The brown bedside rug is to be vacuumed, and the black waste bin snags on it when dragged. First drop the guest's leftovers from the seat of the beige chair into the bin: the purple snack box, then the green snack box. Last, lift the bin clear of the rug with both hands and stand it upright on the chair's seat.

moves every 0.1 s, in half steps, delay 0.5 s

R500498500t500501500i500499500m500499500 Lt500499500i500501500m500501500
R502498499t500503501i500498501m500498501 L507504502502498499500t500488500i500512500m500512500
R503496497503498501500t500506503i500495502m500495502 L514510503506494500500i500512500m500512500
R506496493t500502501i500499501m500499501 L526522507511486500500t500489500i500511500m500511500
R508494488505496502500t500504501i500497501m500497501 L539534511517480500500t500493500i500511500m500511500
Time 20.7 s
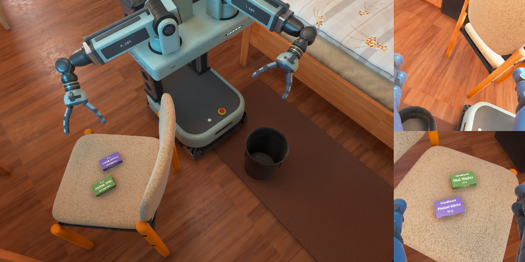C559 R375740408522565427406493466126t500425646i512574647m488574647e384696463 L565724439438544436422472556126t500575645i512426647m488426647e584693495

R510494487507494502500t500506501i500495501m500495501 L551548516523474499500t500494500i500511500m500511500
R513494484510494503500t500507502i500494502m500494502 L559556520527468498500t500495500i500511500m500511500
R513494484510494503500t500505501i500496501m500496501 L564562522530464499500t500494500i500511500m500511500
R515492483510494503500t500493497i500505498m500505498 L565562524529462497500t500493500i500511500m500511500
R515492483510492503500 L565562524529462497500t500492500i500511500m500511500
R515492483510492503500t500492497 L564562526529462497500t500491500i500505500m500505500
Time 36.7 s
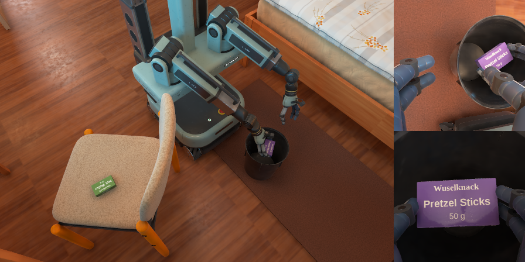C559 R584854436550585482466500406090t500443645i512550647m488550646e535788457 L610822461505589455420477445060t500539645i512462646m488462646e587759503

R471382475498498505500i500512500m500512500
R465372466498498507500t500497500i500507500m500507500
R463372461498498507500
R460374458500500506500t500501500
R458376454500500504500t500501500
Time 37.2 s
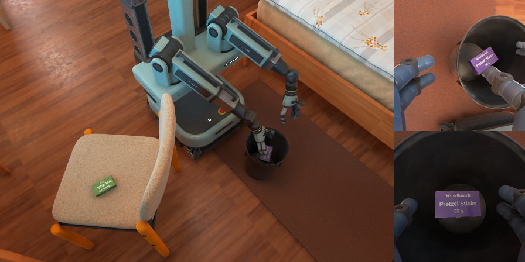C559 R582843435549585482467499406113t500432646i512562647m488562647e532777457 L610822461505589455420477445060t500539645i512462646m488462646e587759503

R457378450500502504500
R455380447500502504500
R455382445500502504500
R450382444500504504500
R448382445
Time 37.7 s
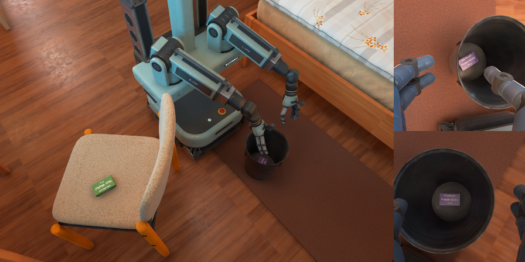C559 R575819429545587481468496405126t500426645i512572647m488573647e527758453 L610822461505589455420477445060t500539645i512462646m488462646e587759503

R445384446499504503500
R443386447496504501500
R439386449496504501500
R438386451496506501500
R434388453496506500500
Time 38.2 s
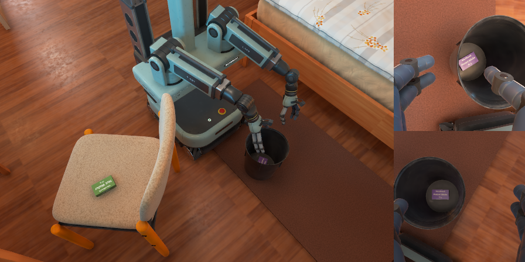C559 R564790416542589481466495406126t500427645i512572647m488573647e519733443 L610822461505589455420477445060t500539645i512462646m488462646e587759503

R431390456496506500500
R429390457496506500500
R428390457496506500500
R425392456493506498500
R422394460493506498500
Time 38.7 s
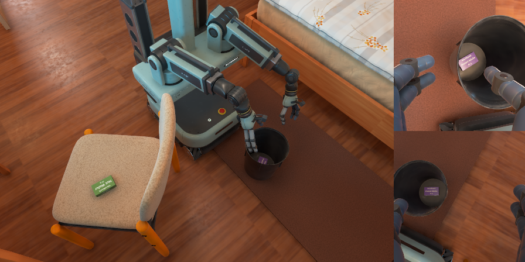C559 R553767406540589478464493407126t500427645i512572647m488573647e511717437 L610822461505589455420477445060t500539645i512462646m488462646e587759503

R422394460494506500500
R420394460496508500500
R418394461496508500500
R414396463495508498500
R413398463493508498500
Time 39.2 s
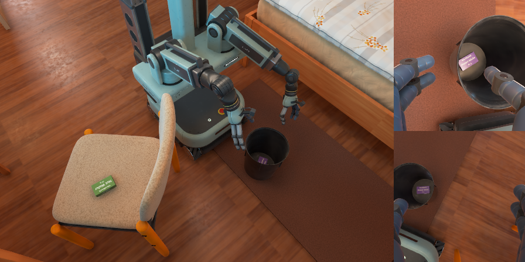C559 R535741395540587472459490409126t500427645i512572647m488573647e497696431 L610822461505589455420477445060t500539645i512462646m488462646e587759503

R411402464493508498500
R409404465495508498500
R404408464495510498500
R400412464495510498500
R394418466495510498500
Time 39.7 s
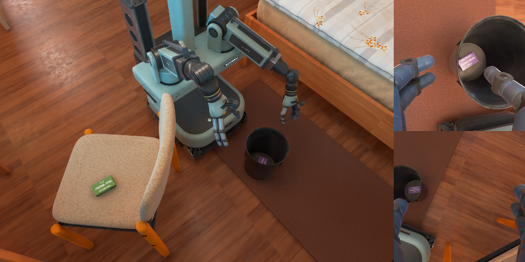C559 R519720387540586467455487412126t500427645i512572647m488573647e487681426 L610822461505589455420477445060t500539645i512462646m488462646e587759503

R390424466497512497500
R384432468497512497500
R380442468499514496500
R375454472499514496500
R371468473500514496500
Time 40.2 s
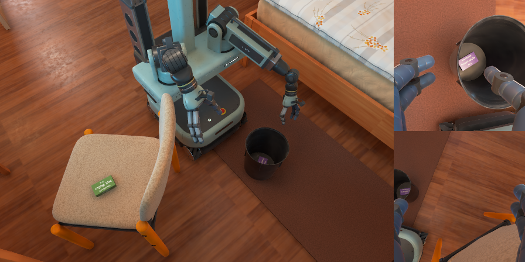C559 R497698378539583460448484416126t500427645i512572647m488573647e468662420 L610822461505589455420477445060t500539645i512462646m488462646e587759503

R366486475502514495500
R365504478502514495500
R368524481502514495500
R374544485504514494500
R383564488505512496500
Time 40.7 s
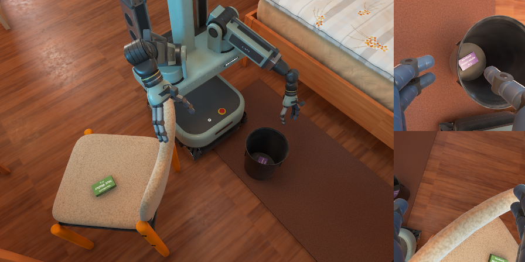C559 R471685371538581456440485422126t500427645i512572647m488573647e447652416 L610822461505589455420477445060t500539645i512462646m488462646e587759503

R391580491506512498500
R401592494506512500500
R410600494506512500500
R417606496506510500500
R422612498506510500500
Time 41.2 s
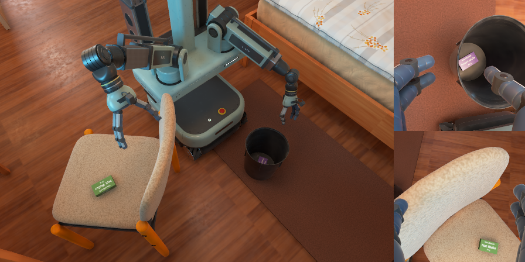C559 R445687367537581454432489427126t500427645i512572647m488573647e428654413 L610822461505589455420477445060t500539645i512462646m488462646e587759503

R426614499506510500500
R429616500506510500500
R432618501506508500500
R436620501504508500500
R438622501504508500500
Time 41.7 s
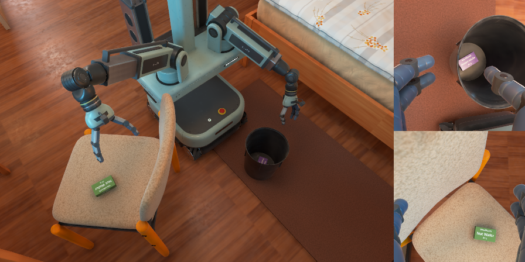C559 R421710365535582455426494433126t500427645i512572647m488573647e409675411 L610822461505589455420477445060t500539645i512462646m488462646e587759503

R439622502504510500500
R441622502504510500500
R441622504503510501500
R443622503503508501500
R443622503503508501500
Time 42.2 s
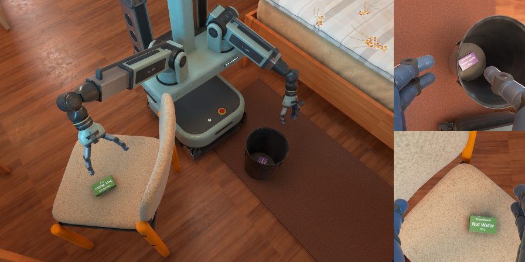C559 R406736365533584456422498438126t500427645i512572647m488573647e398696411 L610822461505589455420477445060t500539645i512462646m488462646e587759503

R449614503504508500500
R454602503503508501500
R463582504503506501500
R471566503
R479546502500504500500
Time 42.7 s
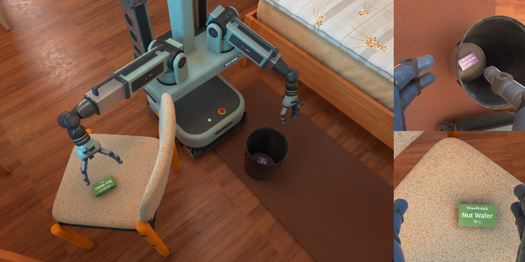C559 R394761365530585456418499442126t500427645i512572647m488573647e391713411 L610822461505589455420477445060t500539645i512462646m488462646e587759503

R487532501
R494516500
hold
hold
hold
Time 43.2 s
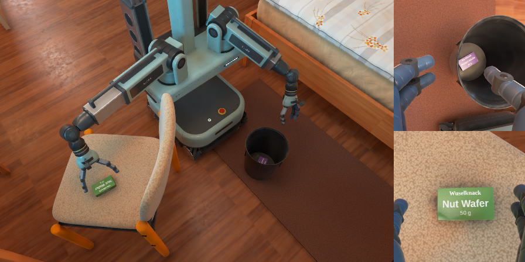C559 R384782365528585456416500446126t500427645i512572647m488573647e383730411 L610822461505589455420477445060t500539645i512462646m488462646e587759503

R501510497t500505500i500496500m500496500
R502522495
R504532494t500505500i500496500m500496500
R504534494498500501500t500503500i500497499m500497499
R503528497t500503500i500497499m500497499
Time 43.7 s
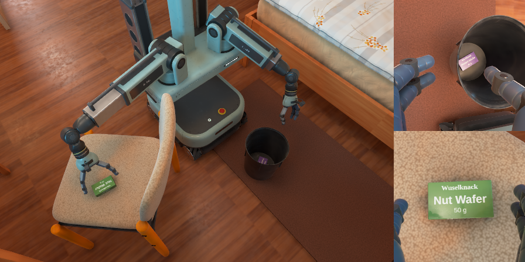C559 R383787365528585456415501447126t500427645i512572647m488573647e382734411 L610822461505589455420477445060t500539645i512462646m488462646e587759503

R501518497i500496500m500496500
Rt500502500i500495500m500495500
Rt500503500i500495500m500495500
Ri500496500m500495500
Rt500497500i500495500m500495500
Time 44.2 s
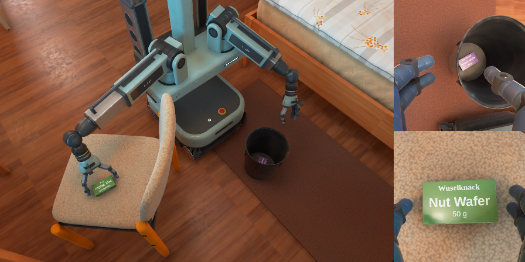C559 R383792364528585455415500447116t500434646i512566647m488566647e382738410 L610822461505589455420477445060t500539645i512462646m488462646e587759503

Ri500495500m500495500
Ri500495500m500495500
Ri500495500m500495500
Ri500495500m500495500
Ri500495500m500495500
Ri500495500m500495500
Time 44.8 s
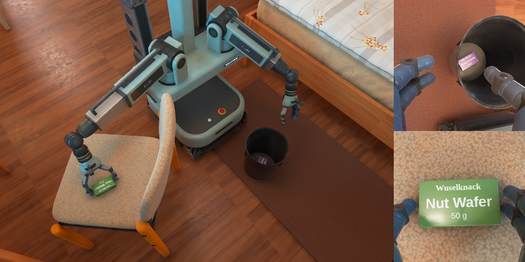C559 R383794364528585455415500447105t500437646i512559647m488559647e382740410 L610822461505589455420477445060t500539645i512462646m488462646e587759503

Ri500495500m500495500
Ri500495500m500495500
Ri500495500m500495500
Ri500495500m500495500
Ri500495500m500495500
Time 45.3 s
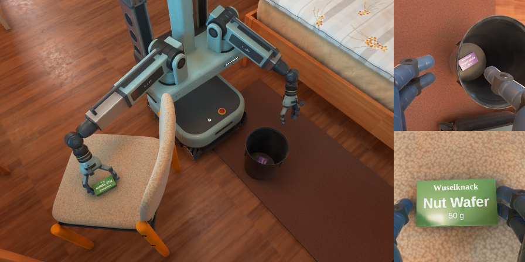C559 R383794364528585455415500447100t500433646i512550647m488550647e382740410 L610822461505589455420477445060t500539645i512462646m488462646e587759503

Ri500495500m500495500
Rt500511500i500498500m500498500
Rt500518501i500495500m500495500
Rt500523501i500490499m500490499
Rt500521502i500485499m500485499
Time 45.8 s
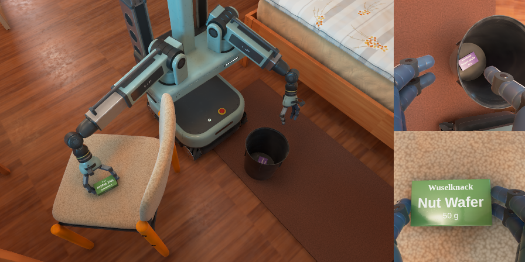C559 R383794364528585455415500447095t500433646i512545647m488544647e382740410 L610822461505589455420477445060t500539645i512462646m488462646e587759503

Rt500519501i500483498m500483498
R502496499
R508484499
R514466499
R523440499500498500500
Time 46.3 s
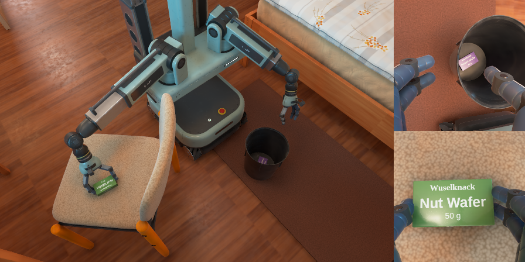C559 R383794364528585455415500447090t500439645i512546647m488545647e382740410 L610822461505589455420477445060t500539645i512462646m488462646e587759503

R532418498498496501500
R542396497
R547382494498496501500
R552374495498494501500
R554372496498494501500
R556374495498494501500
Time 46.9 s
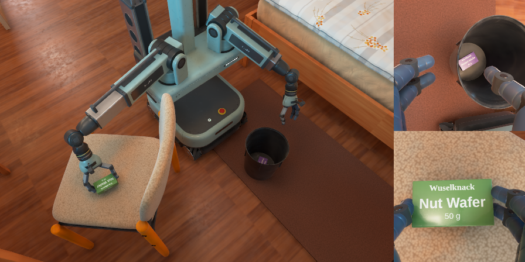C559 R386786364528585455415500447090t500438645i512545646m488545646e385733411 L610822461505589455420477445060t500539645i512462646m488462646e587759503

R555374498498496501500
R557374497496494501500
R557374497
R559374496496494501500
R559374496496494501500
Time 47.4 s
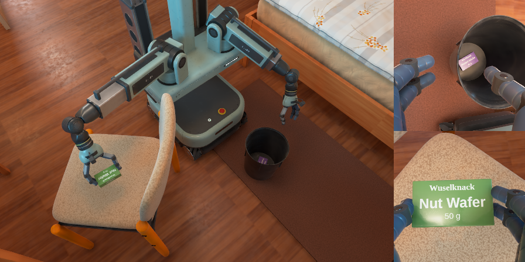C559 R397759363528585455417498444090t500438645i512545646m488545646e394712410 L610822461505589455420477445060t500539645i512462646m488462646e587759503

R561376498
R562376499496494500500
R566378498496494500500
R566380500496494500500
R570382498496494501500
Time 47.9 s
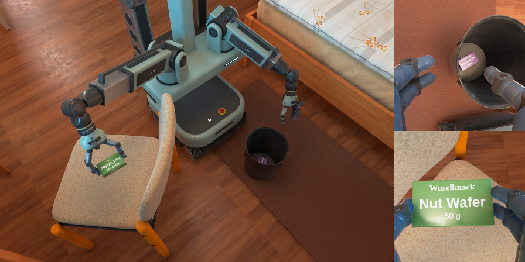C559 R410732362529584454420495441090t500438645i512545646m488545646e404690410 L610822461505589455420477445060t500539645i512462646m488462646e587759503

R573382499496494501500
R577386500496494500500
R584390501496494500500
R593398502496494500500
R600408504496492500500
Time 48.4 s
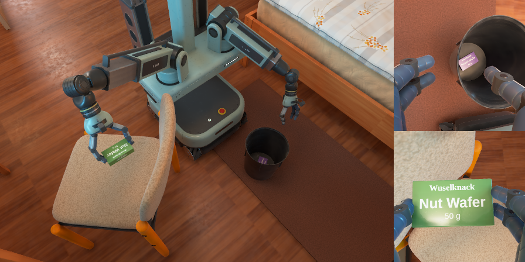C559 R424706362530583453422493438090t500438645i512545646m488545646e415669410 L610822461505589455420477445060t500539645i512462646m488462646e587759503

R611424508497492499500
R620440509497490499500
R627462512499490498500
R631482517502490499500
R631506522502490499500
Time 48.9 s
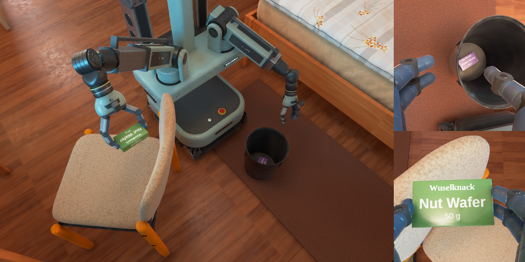C559 R440685362531582452425491435090t500438645i512545646m488545646e426653409 L610822461505589455420477445060t500539645i512462646m488462646e587759503

R629524527503490501500
R624544531504490500500
R616558534504490500500
R609570537504490500500
R601578540505490502500
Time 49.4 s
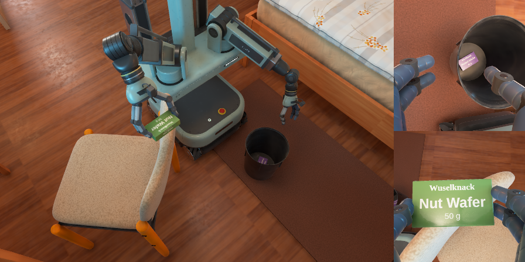C559 R467675365535582454429491430090t500438645i512545646m488545646e445643410 L610822461505589455420477445060t500539645i512462646m488462646e587759503

R597584539505492502500
R593588541505492502500
R589592540505492502500
R587594541505492502500
R584596540505492502500
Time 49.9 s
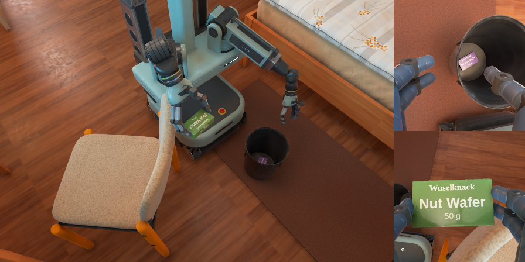C559 R493687373537583459434492425090t500438645i512545646m488545646e466651415 L610822461505589455420477445060t500539645i512462646m488462646e587759503

R583598543505492502500
R580600544505494502500
R578600545505494502500
R577600543505494502500
R577602543505492502500
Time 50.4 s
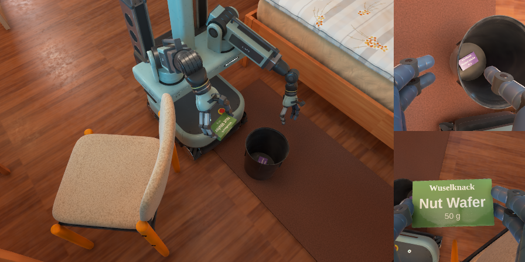C559 R515709382537586464440493421090t500438645i512545646m488545646e485672423 L610822461505589455420477445060t500539645i512462646m488462646e587759503

R576602546505492502500
R574604546
R570604548503494503500
R568604547503494503500
R568604547503494503500
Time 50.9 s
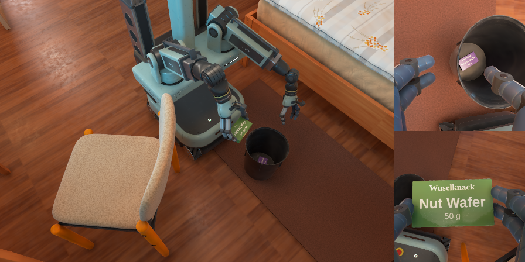C559 R530729391537588469443495418090t500438645i512545646m488545646e495686428 L610822461505589455420477445060t500539645i512462646m488462646e587759503

R566606549503494501500
R563608551503494501500
R559608552502494499500
R557608553502494499500
R555610554t500520502
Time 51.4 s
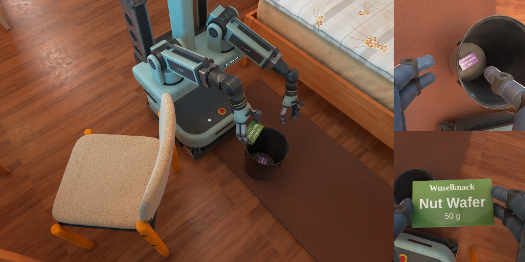C559 R548755402536589473447496415090t500438645i512545646m488545646e510707436 L610822461505589455420477445060t500539645i512462646m488462646e587759503

R552612555502496499500
R549612554499496498500
R547612555499496498500
R545614553499496496500
R542616552
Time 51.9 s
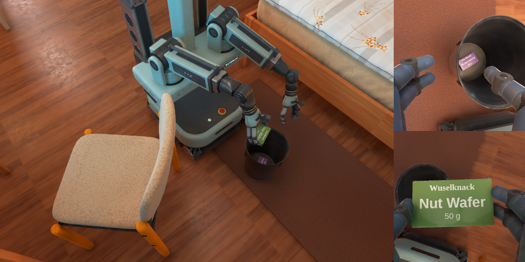C559 R560777412536590476451497413090t500438645i512545646m488545646e518722443 L610822461505589455420477445060t500539645i512462646m488462646e587759503

R540618549500498496500
R540620547500498494500
R536622542500498494500
R534624536500498494500
R534624532500500496500
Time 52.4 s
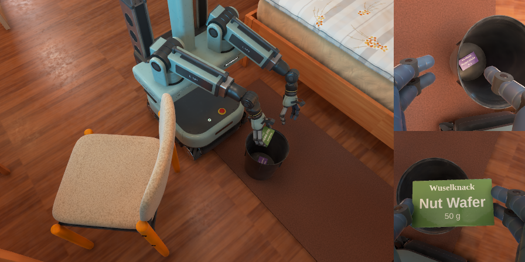C559 R570802424538589476453497412090t500438645i512545646m488545646e526742451 L610822461505589455420477445060t500539645i512462646m488462646e587759503

R530618523500500496500
R526606516500502496500
R519586510500502496500
R515568505500502496500
R510550503
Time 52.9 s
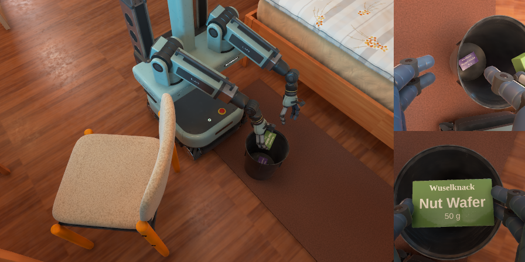C559 R579829433542588476454498411090t500438645i512545646m488545646e532764458 L610822461505589455420477445060t500539645i512462646m488462646e587759503

R506534500
hold
R502506499
R500500500
hold
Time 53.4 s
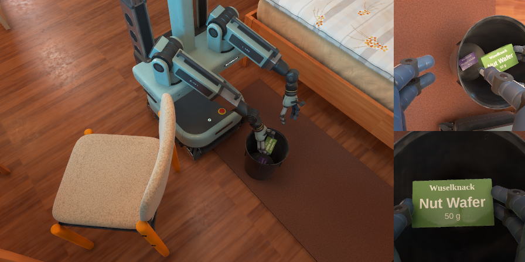C559 R584850436544586476453500412090t500438645i512545646m488545646e537783460 L610822461505589455420477445060t500539645i512462646m488462646e587759503

hold
Rt500511502i500492500m500492500
R500494500t500500501i500500501m500500501 L498500501
R499484498501502497500t500498500i500502500m500502500 L496506501500498500500
R496470495501504497500t500496500i500504500m500504500 L492514501500496500500
R487456488502506495500t500492499i500513499m500514499 L486526501499494498500
R476446477502508493500i500516500m500517500 L481538501499492498500
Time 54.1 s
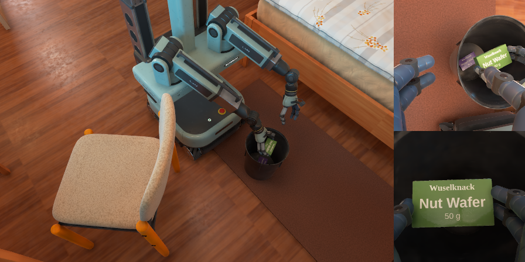C559 R584853436544586476453500412090t500438645i512545646m488545646e538787460 L610822461505589455420477445060t500539645i512462646m488462646e587759503

R459446460503510490500t500501501i500512500m500512500 L475548501499492498500
R442452445504510488500t500505501 L470554501500492500500
R430466435505510490500t500506501 L471554503500490500500
R426482430503510490500 L473550502500490500500
R434494436502508493500t500502500 L477542502499492498500
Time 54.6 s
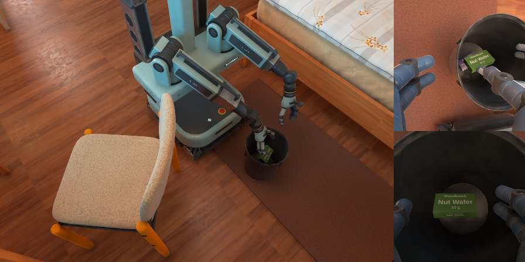C559 R582847435546585475450502413111t500430644i512557647m488558647e535782459 L608826462507589455421477443060t500539645i512462646m488462646e585762503

R445502446502508493500 L481534501500494500500
R459504460 L487524501500496500500
R470504473501504497500 L492516501
R483502485
hold
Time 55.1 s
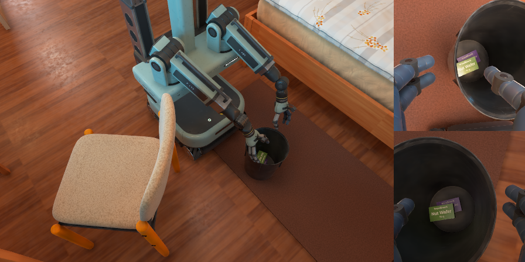C559 R570840423550583474445508417110t500435645i512562647m488562647e523777452 L602836462510589455425477438060t500539645i512462646m488462646e580770503

hold
hold
hold
R502502499t500512500i500489500m500489500 L499502498t500488500i500512500m500512500
R502508499 L499506498
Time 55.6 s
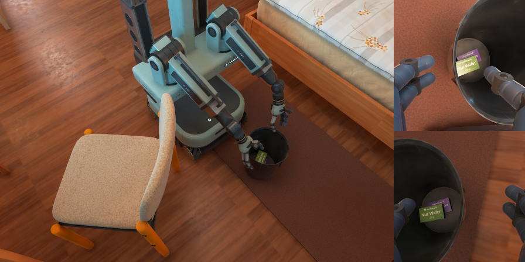C559 R563841416552581474442510419109t500436645i512562647m488562647e515778446 L600841462512589455427477436060t500539645i512462646m488462646e577774504

R504512499t500510500i500489500m500489500 L499512498t500488500i500512500m500512500
R504516500t500505500i500489500m500489500 L499516498t500488500i500512500m500512500
R506524500t500504500i500489500m500489500 L500522496t500494498i500504499m500504499
R508530499t500505500i500489500m500489500 L500528496t500496500i500504500m500504500
R509534496t500507500i500488500m500488500 L500532496t500494499i500504499m500504499
R507534497t500508500i500488500m500488500 L500534496t500487496i500510497m500510497
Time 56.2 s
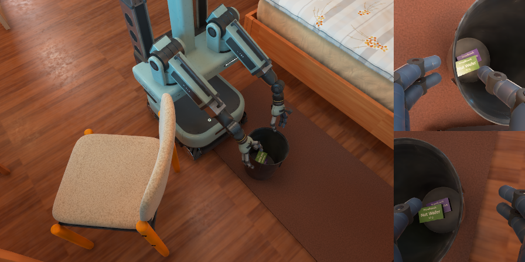C559 R563842415552581474442510419088t500447645i512552647m488552647e515779446 L600842462511589455427477436038t500528646i512473647m488473647e577775503

R508534499t500509500i500488500m500488500 L500534496t500498500i500502500m500502500
R508534499t500510500i500488500m500488500 L500534496t500494498i500506499m500506499
R508528499t500512500i500487500m500487500 L500528496t500506503i500497502m500497502
R506520498t500512500i500493500m500494500 L500520496
R504512499t500512500i500494500m500494500 L501512497
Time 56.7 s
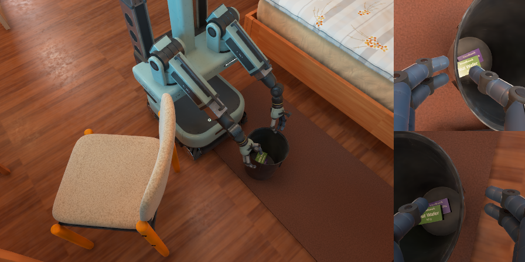C559 R565848415552581474442510419063t500455646i512535647m488535647e517785445 L600848461511589455426477436016t500516644i512483645m488483645e577780502

R502506499t500512500i500496500
Rt500505498i500494498m500493498 L500502500
R500500500t500504500i500498500m500498500
Rt500505499i500496499m500495499
Rt500511497i500492498m500492498
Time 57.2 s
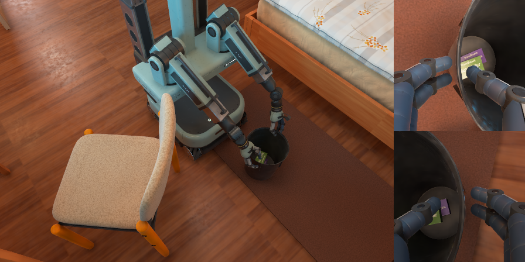C559 R566854415552581473442510419032t500472646i512521647m488521647e519790444 L600854460511589455427477436019t500518646i512483646m488483646e578785501

Rt500501500i500499500m500500499
Rt500502501i500497501m500497501 Lt500494500i500505500m500505500
R500500500t500500502i500498501 L500500500
R500502500t500502501 L500502500t500494500i500505500m500505500
Rt500504500i500495500m500495500 Lt500494500i500505500m500505500
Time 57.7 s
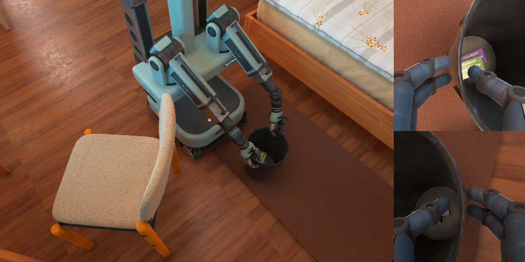C559 R566855415552581473442510419014t500483644i512514646m488514646e519790444 L600855460511589455427477436020t500519646i512482647m488482647e578786501

Rt500504500i500496500m500495500 Lt500494500i500505500m500505500
R500500500t500504500i500496500m500495500 Lt500494500i500505500m500505500
Rt500504500i500495500m500495500 L500500500t500500499i500505500m500505500
Rt500504500i500501500m500499500 Lt500501499i500501500m500505500
Rt500503499i500497499m500496499 Lt500490495i500507497m500505497
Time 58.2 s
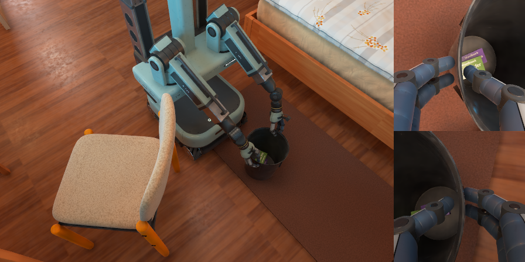C559 R566855415552581473442510419007t500486645i512510646m488511647e519791444 L600855460511589455427477436007t500512646i512488647m488488647e578786501

Rt500511495i500490495m500489495 Lt500480491i500512494m500510495
Rt500518490i500483492m500483491 Lt500474486i500517491m500515492
Rt500521488i500482491m500481490 Lt500476487m500515492
hold
hold
